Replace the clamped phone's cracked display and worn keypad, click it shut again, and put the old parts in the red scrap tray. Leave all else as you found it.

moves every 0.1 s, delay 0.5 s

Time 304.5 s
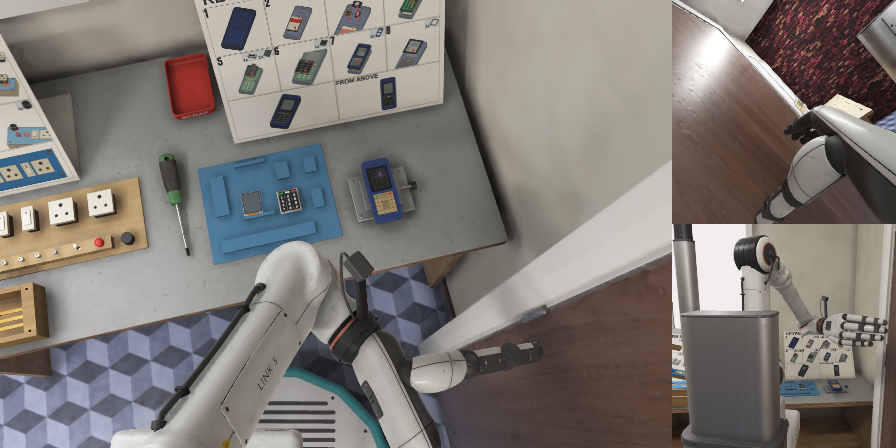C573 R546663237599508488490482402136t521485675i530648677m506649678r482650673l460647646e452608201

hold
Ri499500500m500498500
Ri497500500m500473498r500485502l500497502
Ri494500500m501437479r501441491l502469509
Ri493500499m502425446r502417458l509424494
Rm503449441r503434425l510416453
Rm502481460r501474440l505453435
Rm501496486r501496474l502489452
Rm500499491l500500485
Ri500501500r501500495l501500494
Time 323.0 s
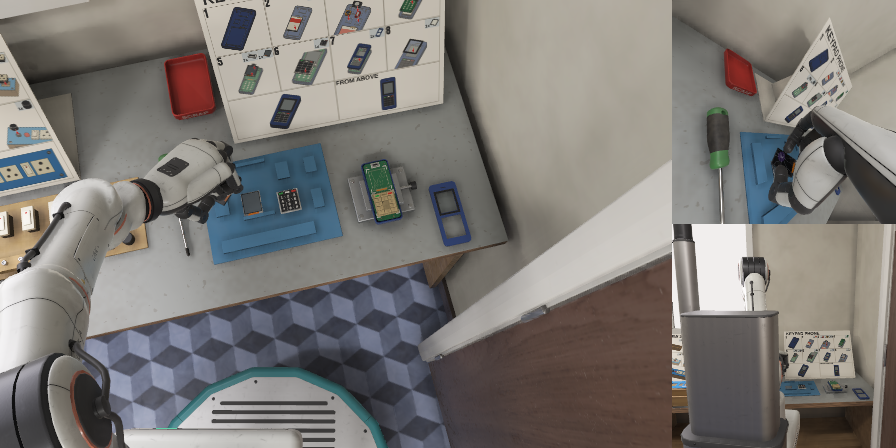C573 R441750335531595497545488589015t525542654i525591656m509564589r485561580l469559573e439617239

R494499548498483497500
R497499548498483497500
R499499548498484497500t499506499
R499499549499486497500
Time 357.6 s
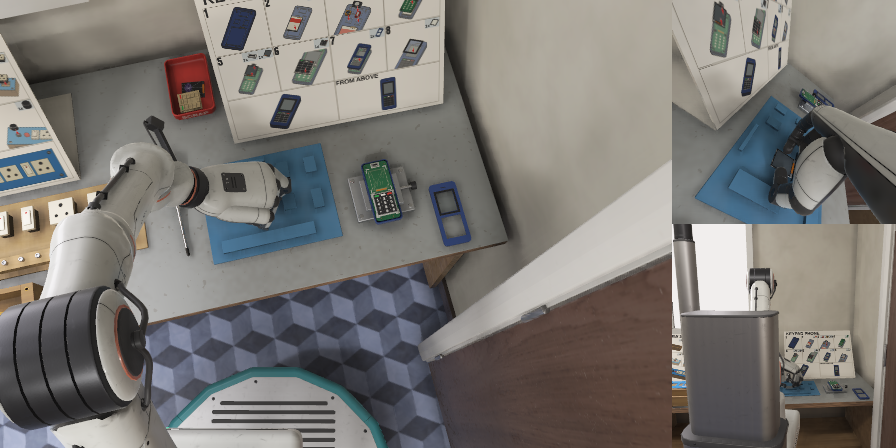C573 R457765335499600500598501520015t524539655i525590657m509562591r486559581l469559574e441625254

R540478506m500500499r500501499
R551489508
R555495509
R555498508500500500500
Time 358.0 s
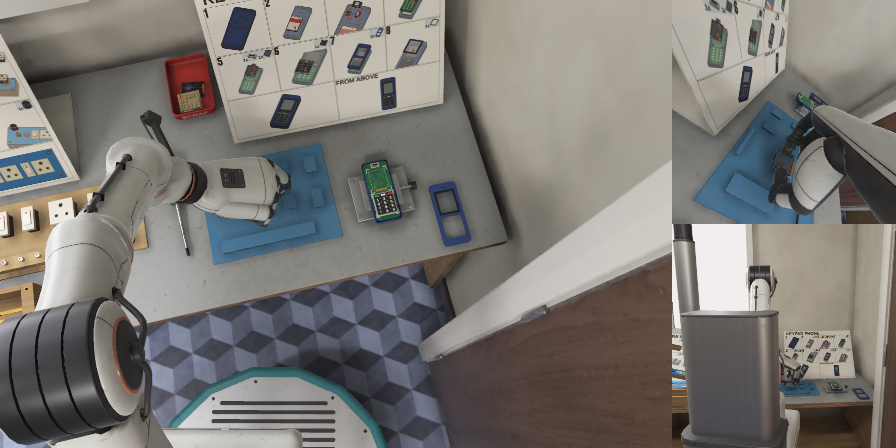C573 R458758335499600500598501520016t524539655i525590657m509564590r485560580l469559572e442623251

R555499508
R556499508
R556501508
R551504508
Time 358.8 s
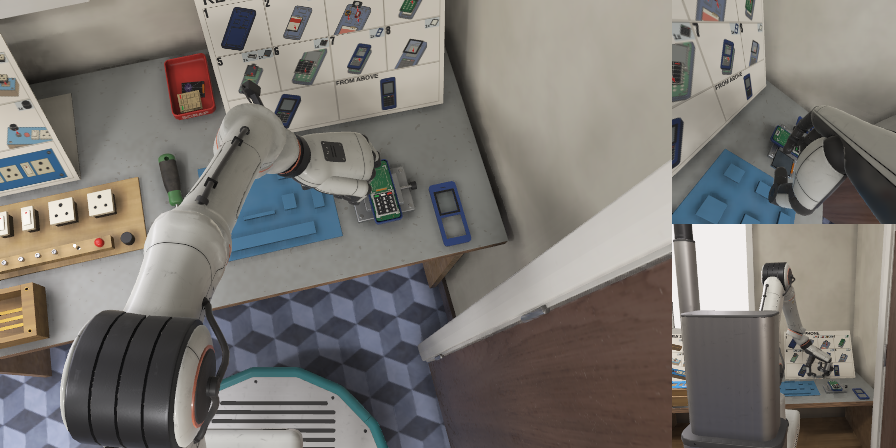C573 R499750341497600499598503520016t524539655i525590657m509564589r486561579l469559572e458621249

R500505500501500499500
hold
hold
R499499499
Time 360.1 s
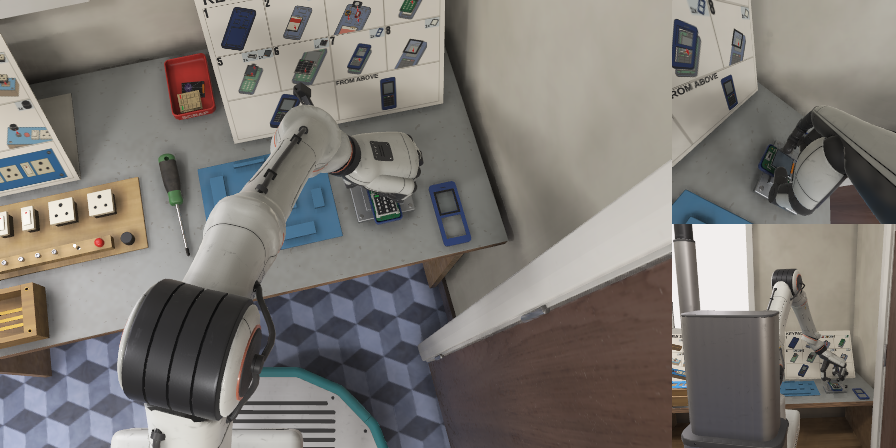C573 R516757344499600499598501521016t524540655i525590657m509564589r486561579l469559572e466626255

R500503500
R500502500
R500501499
hold
R500500499
hold
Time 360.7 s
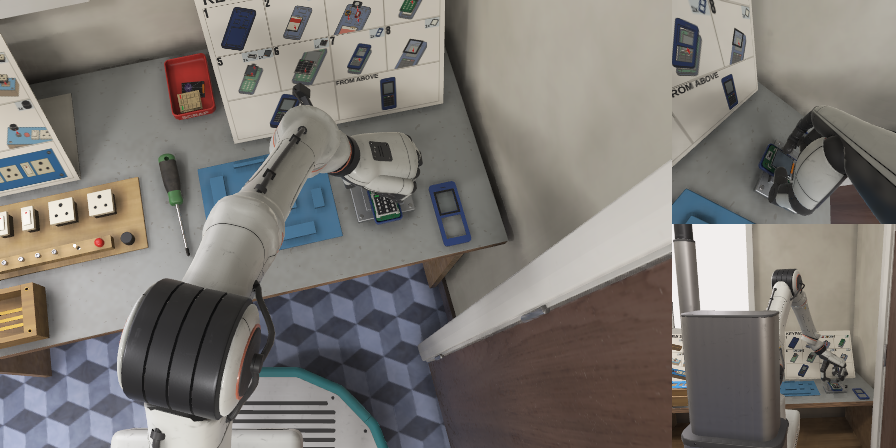C573 R516757344499600498598501520016t524540655i525590657m509564589r486561579l469559572e466627256

hold
hold
hold
R500500499
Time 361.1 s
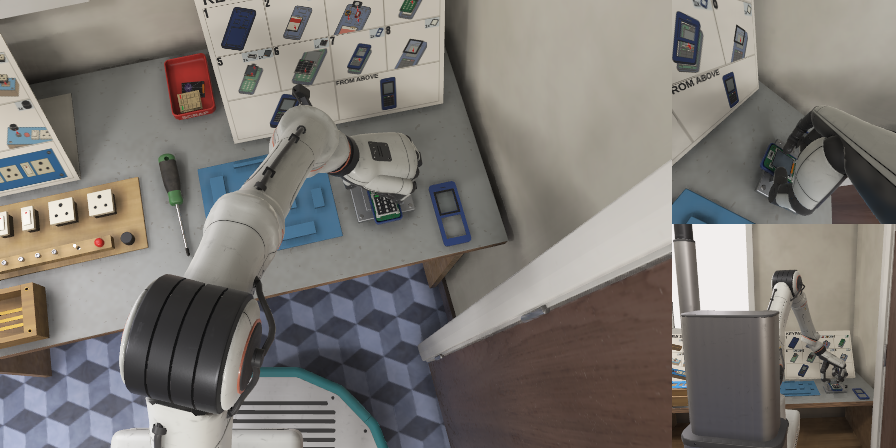C573 R516758344500600498598501520016t524540655i525590657m509564589r486561579l469559572e466627257

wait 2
Rt500504498i501496498
Rt500501500i500500501
R500500499t500499500i500501500
Rt500498500i500502500
Rt500497500i500503500
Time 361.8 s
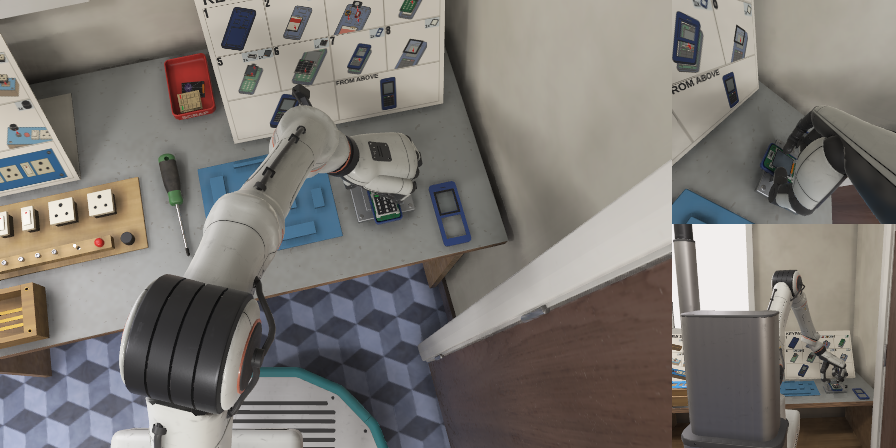C573 R516758344500600498598501521016t524539655i525590657m509564589r486561579l469559572e466627257

Rt499497500i499504501
Rt500499500i499504501
Ri499504501
hold
Ri499503501
R500499499m500500502r500499501l500499501
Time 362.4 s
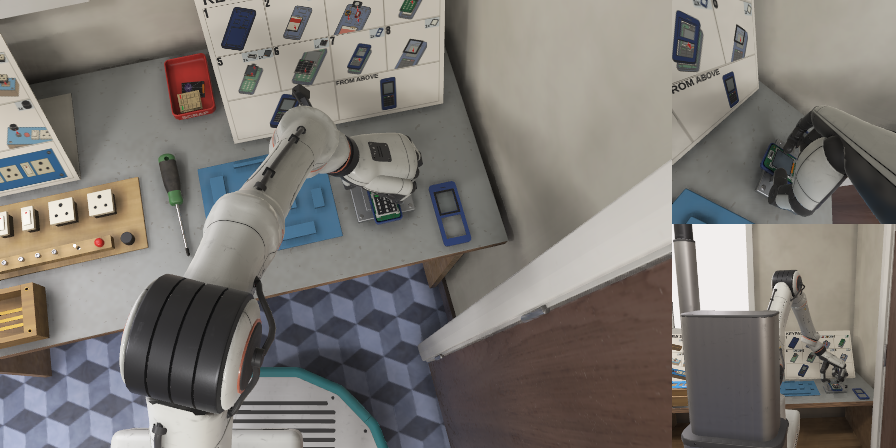C573 R516759344500600498598501521019t524537655i525591656m509564589r486561579l469559572e466627257

R500497499i500502500m500499503r501499502l500499502
R500497499r501499502
Rt500501500i500500499m500499505r500499505l500499504
Ri500499500m500499508r499498506l501498505
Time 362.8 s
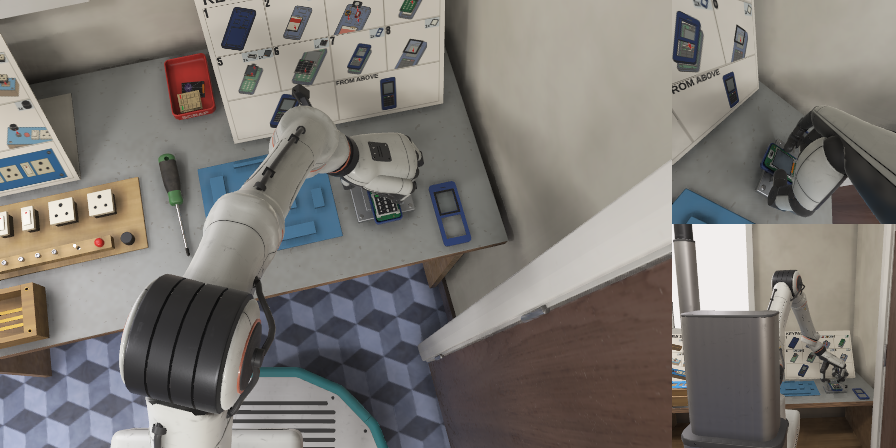C573 R516758344500600498598501521022t524536655i524595657m509564589r486561579l469559572e466627257

Rm500500509r499499504l501500505
Ri500499500m500500508r500500503l500501504
R500495499t499494500i499506500r500500503l500500502
R501488499t499493502i499507502m500500503r500500503l500500502
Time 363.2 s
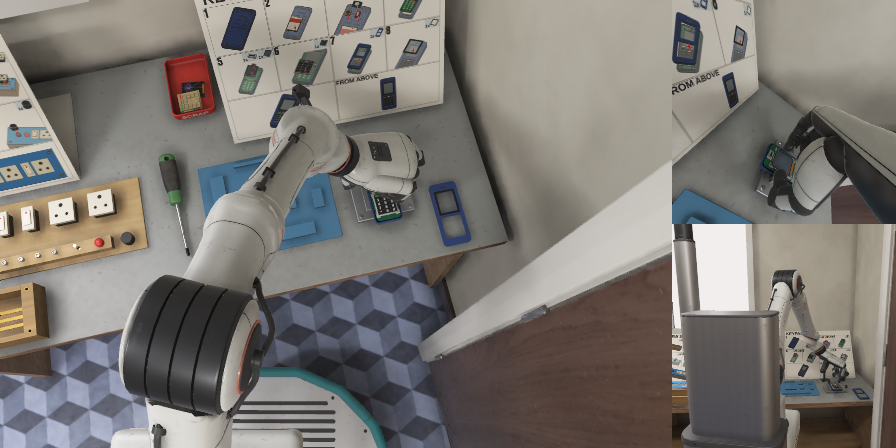C573 R516758344500600498598501521022t524536655i524597657m509563592r487559581l469558574e466627256

R508483496i499505502r500500503l501500502
R519482491r500500503l501500502
R532486486501500500500r500500503l501499501
R542492482r500499502l500499501
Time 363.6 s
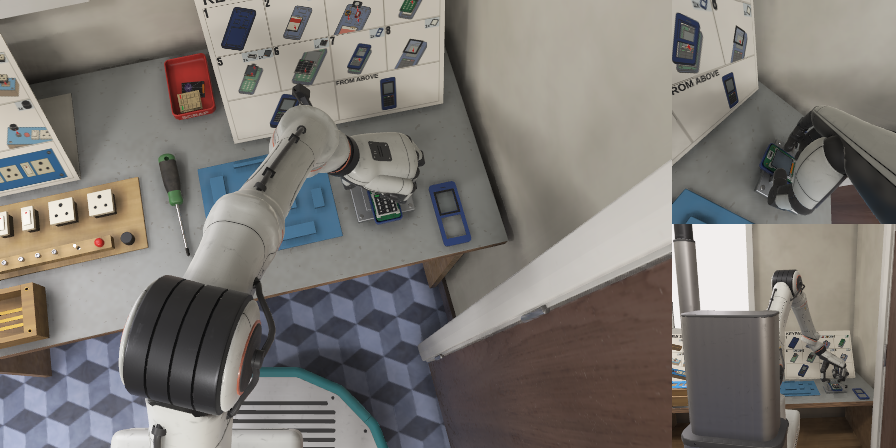C573 R516758344500600498598501521020t524537655i524596657m509562602r486558587l469558580e466627256

R547497479l500499501
R548501478
R543508481501500499500l501499501
R533518485
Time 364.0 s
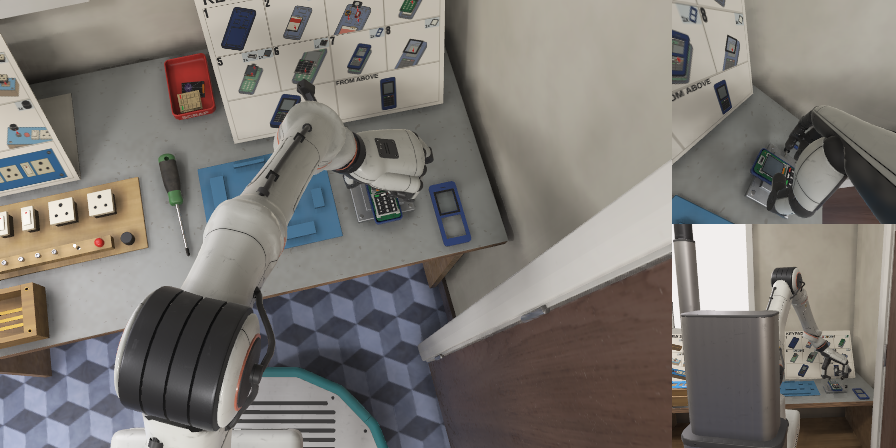C573 R520752342500600498598501521031t523530657i523602659m509562605r486558592l469557583e467624253

R521523490501501499500
R509521495
R501514499
R498506500
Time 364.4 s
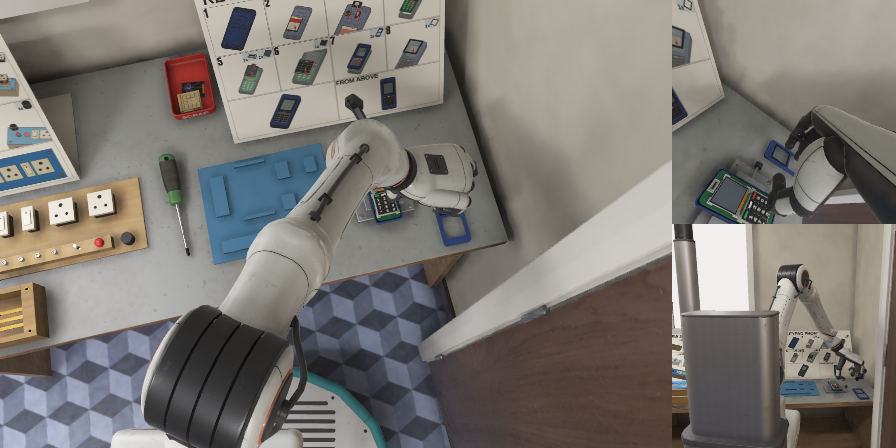C573 R539751334499600498598501521031t523530657i523602659m509562605r486557594l469556584e474623248

hold
hold
hold
hold
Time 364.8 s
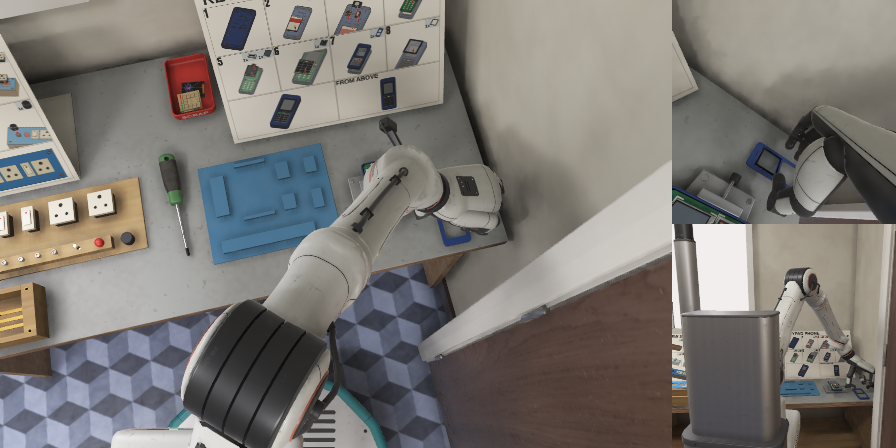C573 R549759330499600500598501521031t523530657i523602659m509562605r486557594l470555584e480626250

hold
hold
R499503500
R499508499
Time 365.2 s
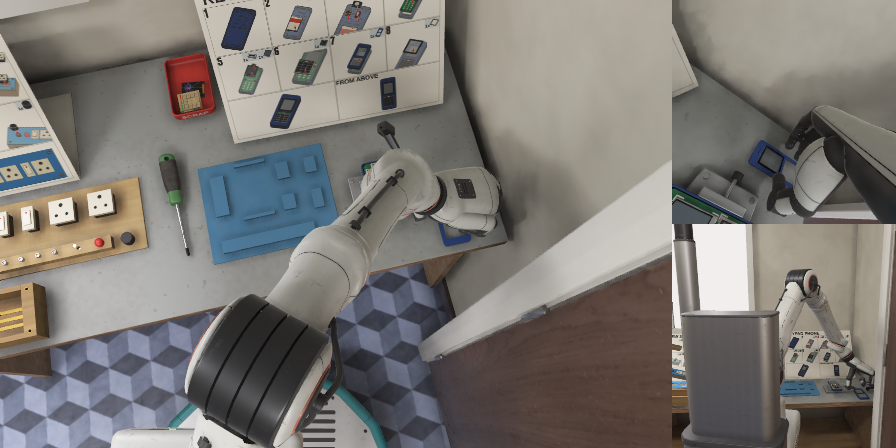C573 R549761330500600500598500520031t523530657i523602659m509562605r486557594l470555584e480627251

R499510499
R500507499
R500503499
R500500499
hold
Rt500503498i500498498
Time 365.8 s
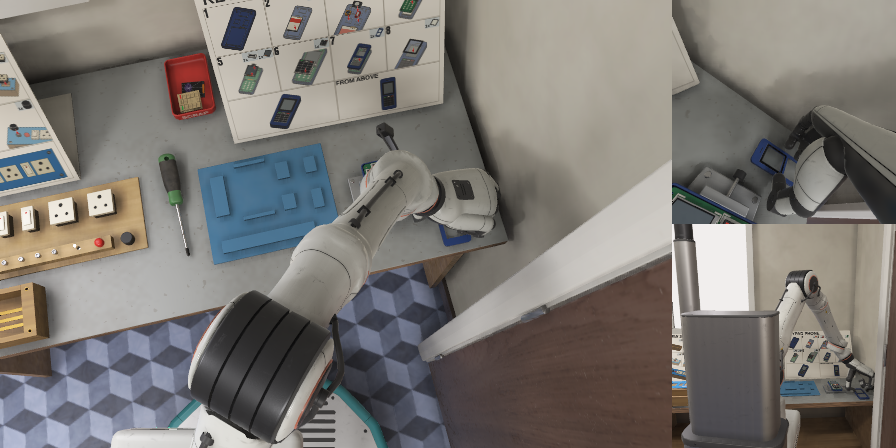C573 R549763330500600500598500520031t523530657i523602659m509562605r486557594l470555584e480628252

Rt501505498i501495498
hold
Rt500498501i500501500
Rt500503498i501497498m500500499r500500499l500500499
Rm500500497r500501497l500500497
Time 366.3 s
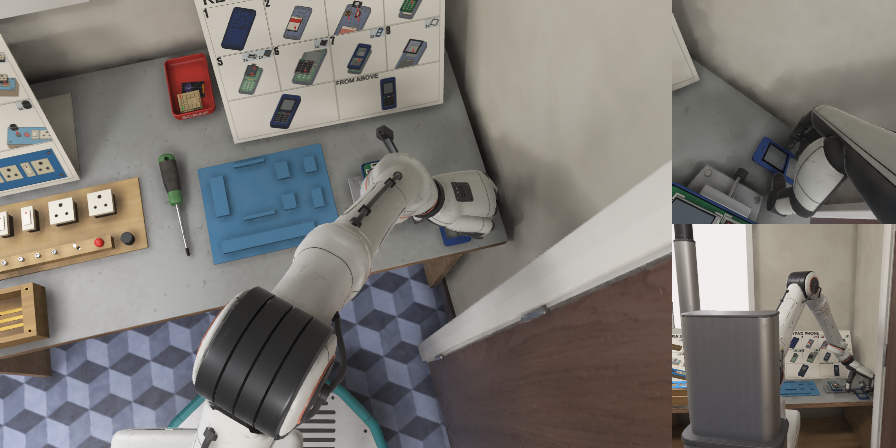C573 R549765330500600500598500520031t523530657i523602659m509562605r486557594l470555584e481629253

Rm500500496r500500496
Rt500506499i500495499m500500496r500501496l501501497
R499498499i500494499m500500496r500501496l501501497
Rt501507498m500500496l500501497
Rt501508498i501493498m500500497r500501497l500501497
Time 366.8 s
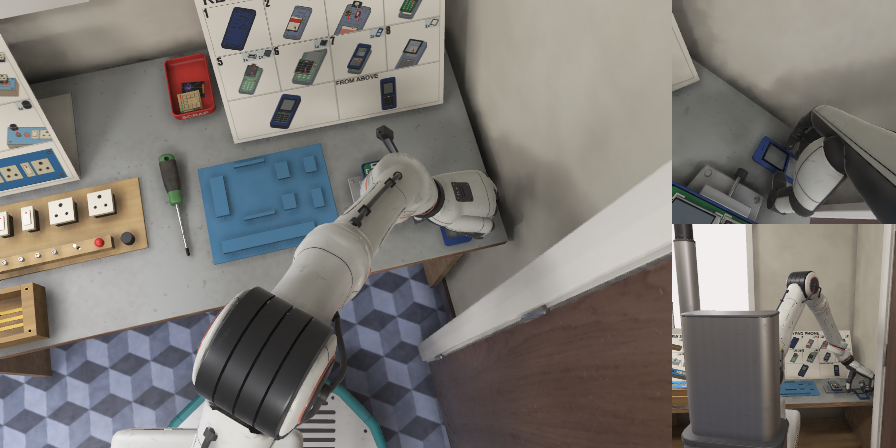C573 R549765330500600500598500520027t523533655i524599656m509562605r486557593l470555584e481629253

Rt501509498i501492497m500500497r499501497
hold
R500498499t501510497i502490497m500501498r500501498l500500498
R500492499
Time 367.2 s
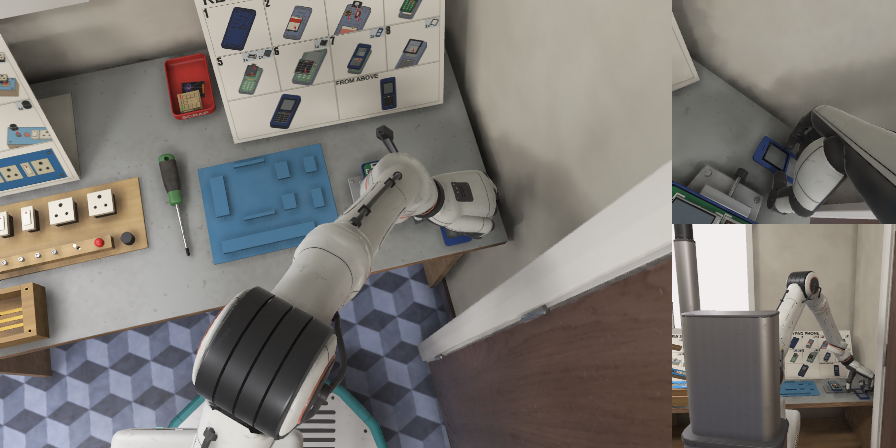C573 R549765330500600500598500520026t523533655i523599657m509562599r486558588l470556580e481629253

R499483500t501511496i502489496m500501498r500501498l501501498
R495473501
R488468502t500512496i501488495m500500497r499501498l500501498
R473472506500499500500
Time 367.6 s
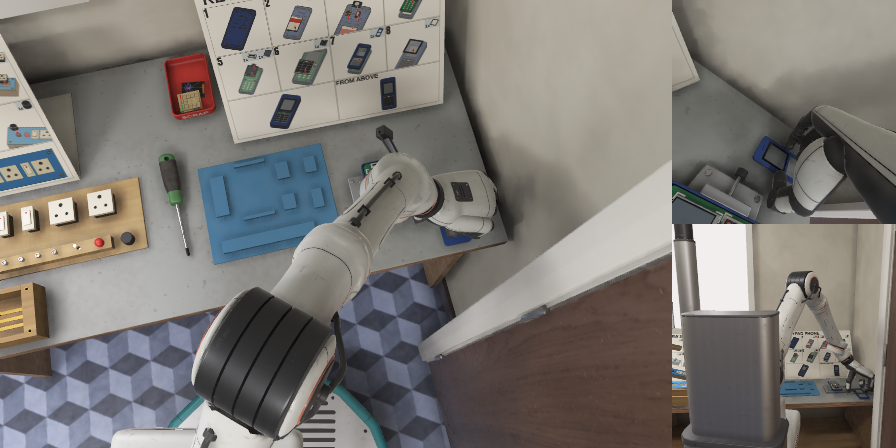C573 R549765330500600500598500520026t524533655i523599657m509562595r486559585l469558577e481629253

R459480511t501513496i502487495m500500497r500501498
R450490513
R450498513
R455505512
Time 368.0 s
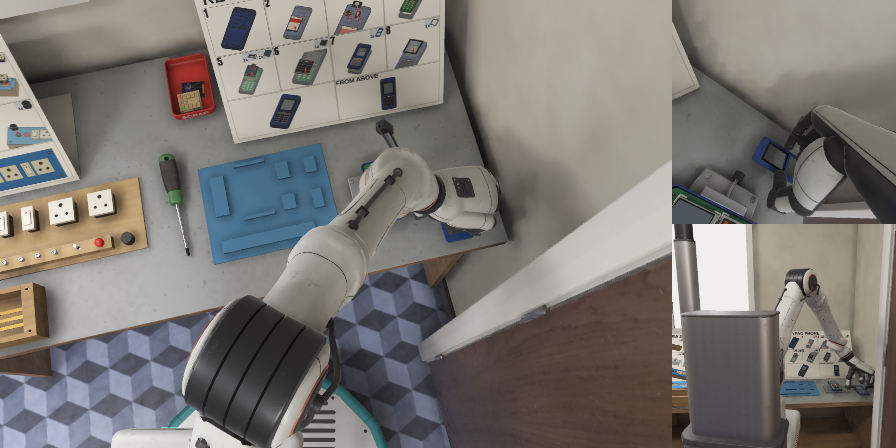C573 R548758330500600500598500520027t524533655i524599657m509563593r486560583l470558575e479626250

R464509510500499501500
R478513505t500513496m500501499r500501498l500501499
R490514501
R497508499
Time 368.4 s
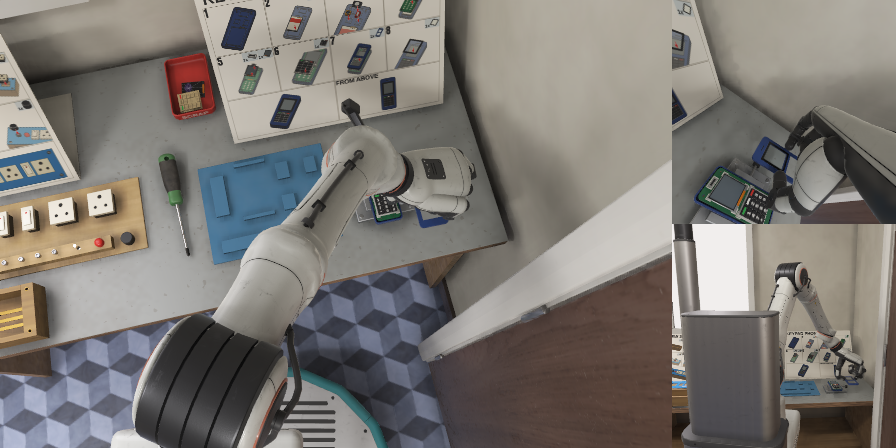C573 R533749335501600501598499521027t524533655i523599657m509563590r486561581l469559573e470622247

R499502499
hold
hold
R500502498503500500500
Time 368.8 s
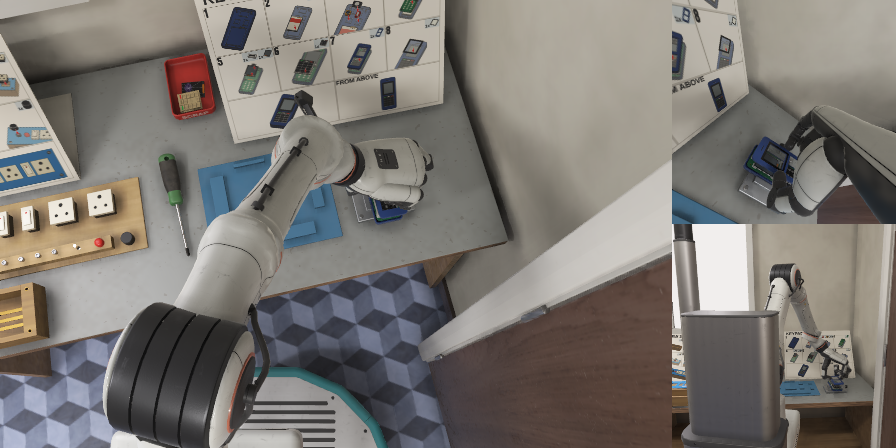C573 R518753339501600500598499521027t524533655i523599657m509564589r486561580l469559573e465623250

R500504497505499500500
R499504498504499500500
R499503499
R499503499
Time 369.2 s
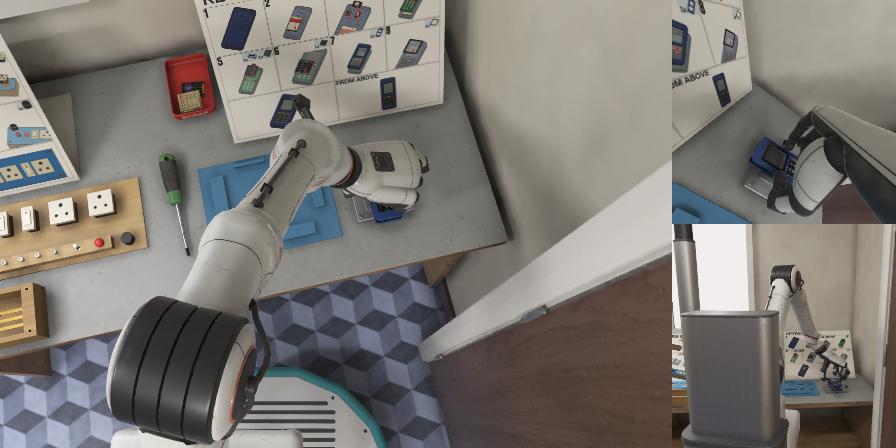C573 R517755340500600500598500522027t524533655i523599657m509564589r486562579l468560572e465623251

R500503499
R500502499
R500502499
R500502499
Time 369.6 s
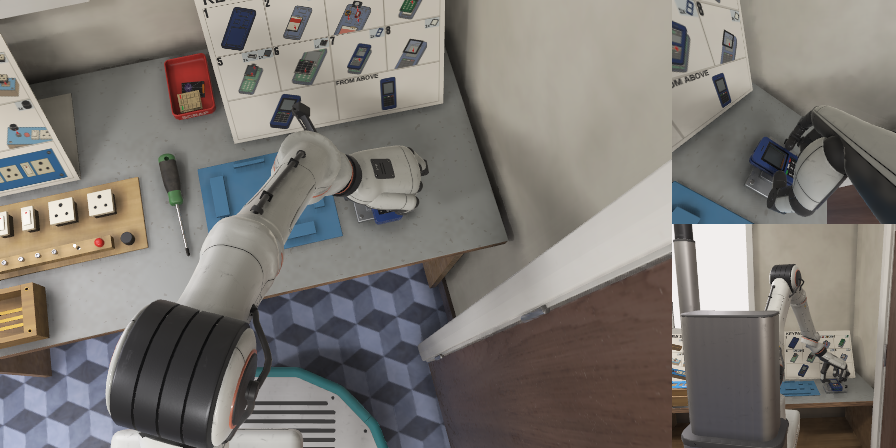C573 R517757339500600505597499523027t524533655i523599657m509564589r486562579l468560572e466623250

hold
R500500499
R500498499
hold
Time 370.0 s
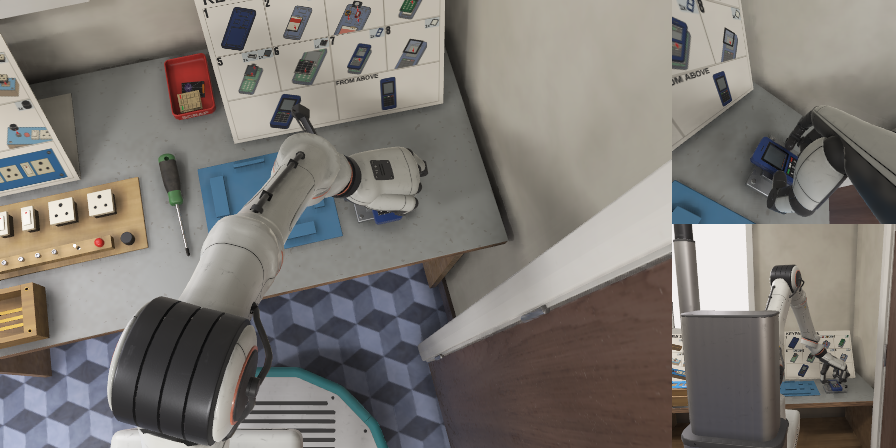C573 R517758339501600505597498523027t524533655i523599657m509564589r486562579l468560572e466623251

hold
Rt500507498i501493498
Rt500501500i500499500
Rt500499500i500501500
Rt500498500i500502500
Rt500497500i500503501
Rt499497502i499503502m500498506r500498505l501497503
Rm500497510l500498503
Rt499500501m500497511r500497509l500499506
Rt500501500m500500509r500499506l501499504
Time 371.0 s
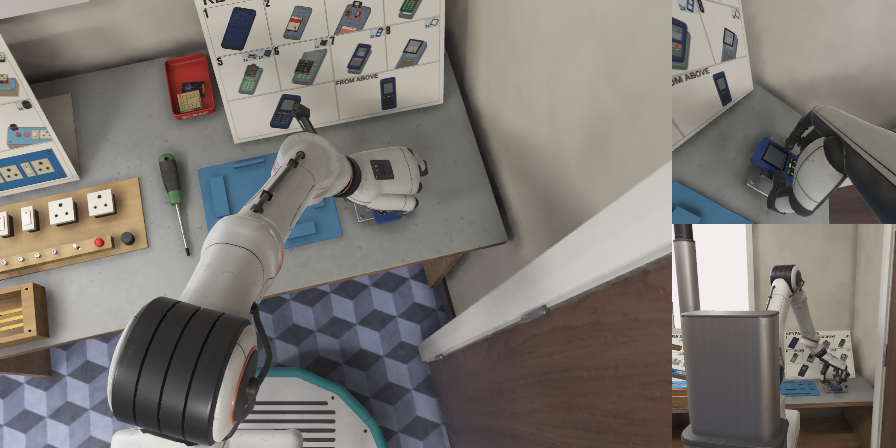C573 R517758339500600505597498523028t524533656i523599657m509564589r486562579l468560572e466623251

Rm499501506r499500505l502497505
Rr500500503l501499505
Rm500500502r500500503l501500505
Rl501500503
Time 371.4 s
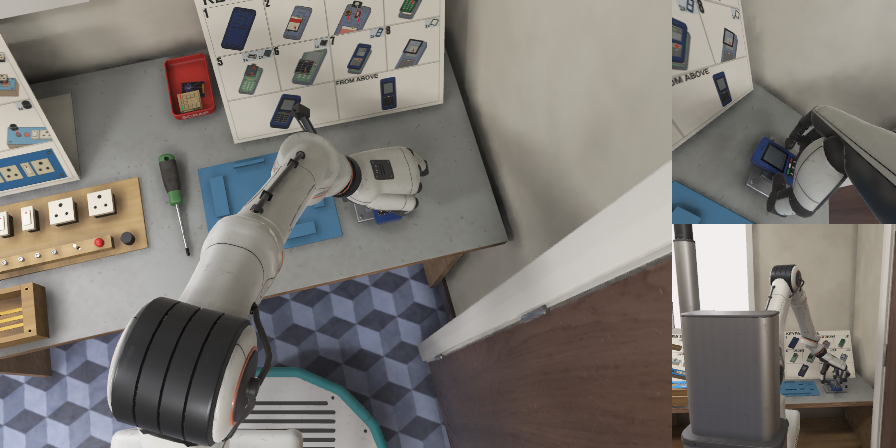C573 R517758339500600505597498523031t523529657i523603659m509561597r486559584l468558575e466623251

R500496499r500499502
R500492499501501500500l500500501
R500485498504502500500r500499501
R499479496508504501500
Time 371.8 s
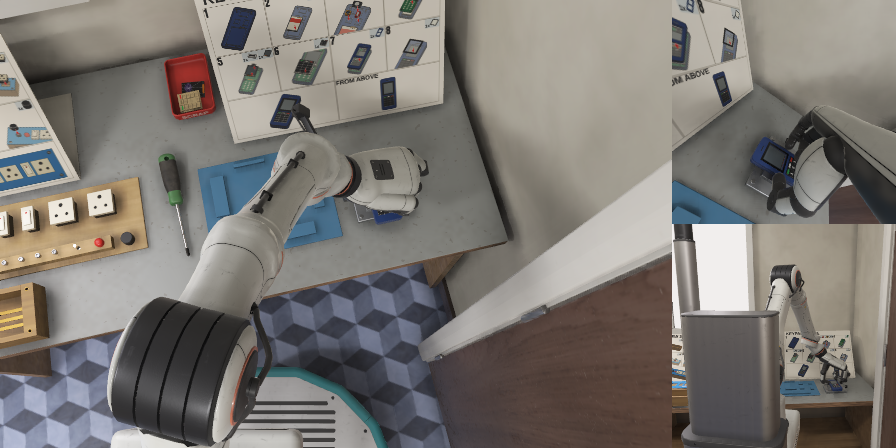C573 R517758339500600505597498523031t523531657i523603659m508562604r486558591l469556582e466623251

R498473492512505502500
R495470488514507502500
R492468482515507502500
R489470477515507502500
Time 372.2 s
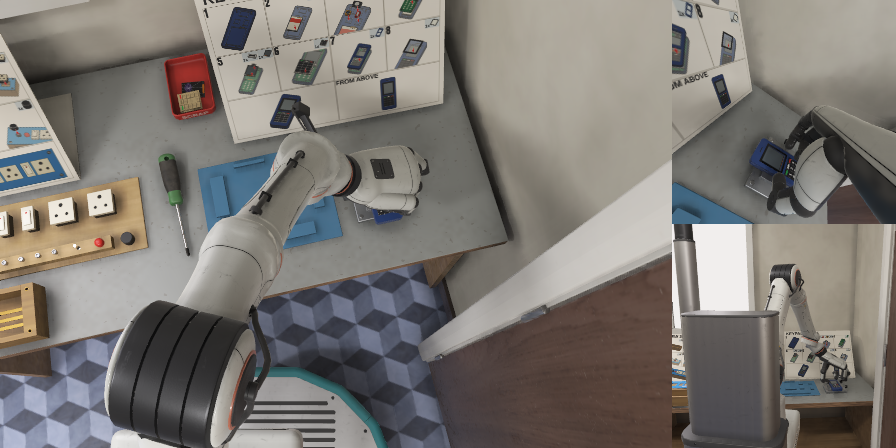C573 R517756339500600507598498521030t523531657i523603659m509562605r486557593l470555585e465623250

R488475474516508502500
R488481476516508503500
R490488480514507503500
R492492484512506502500
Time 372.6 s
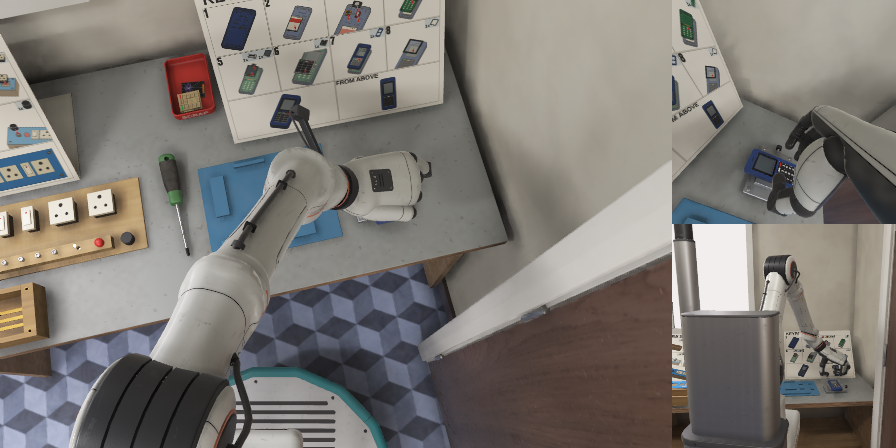C573 R515744337500597525599497512030t523531657i523603659m509562605r486557594l470556585e463616239

R495495490508504501500
R498498496
R500500499501500501500
hold
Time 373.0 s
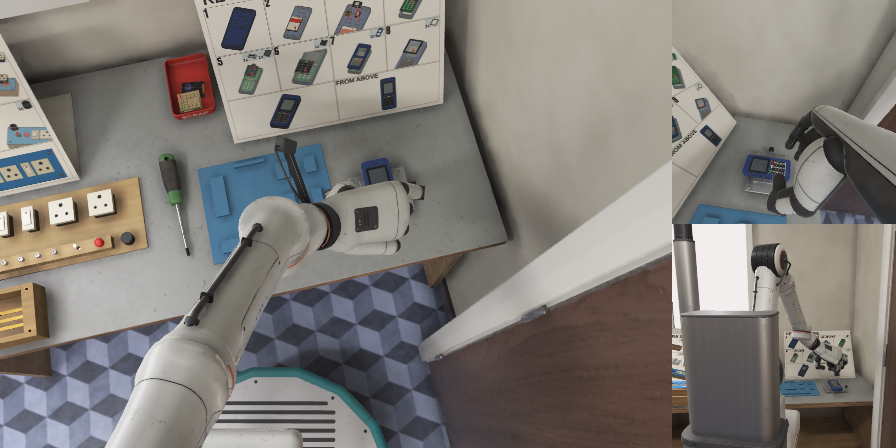C573 R510733328501588547600498501030t523531657i523603659m509562605r486557594l470556585e458610221

hold
R500499500
hold
hold
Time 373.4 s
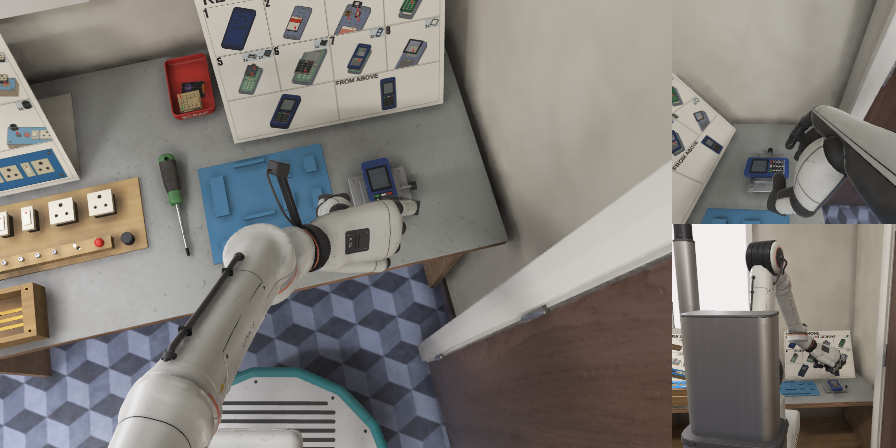C573 R508731325503583556600499496030t523531657i523603659m509562605r486557594l470556585e456609214

hold
hold
hold
hold
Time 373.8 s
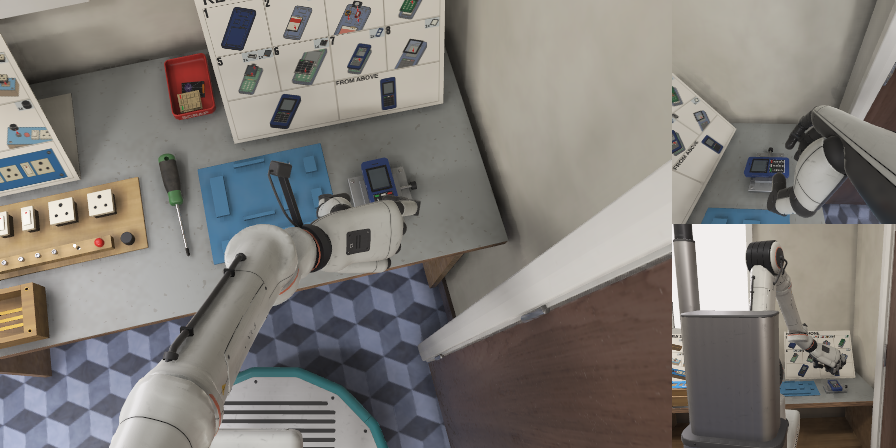C573 R508731325502583556600500496030t523531657i523603659m509562605r486557594l470556585e456609214

hold
hold
hold
hold
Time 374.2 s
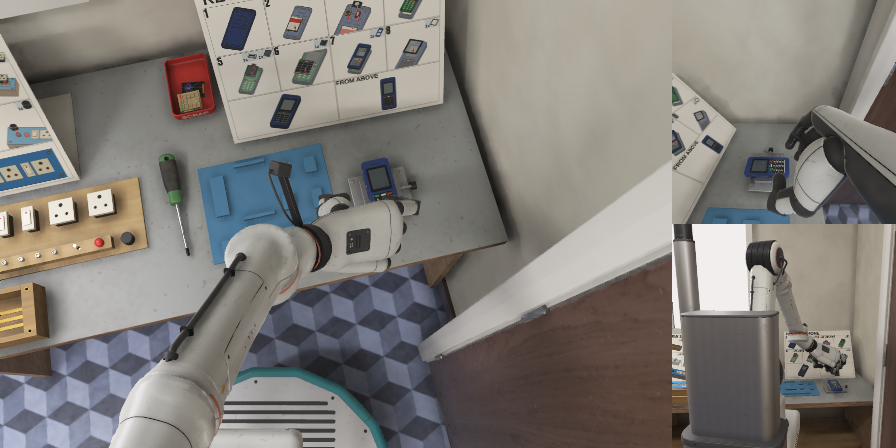C573 R508731325502583556600500496030t523531657i523603659m509562605r486557594l470556585e456609214

hold
hold
hold
hold
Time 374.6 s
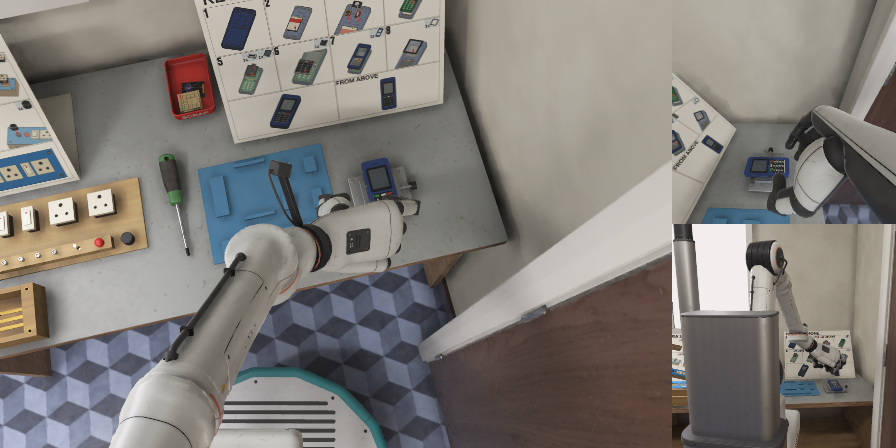C573 R508731325502583556600500496030t523531657i523603659m509562605r486557594l470556585e456609214

done
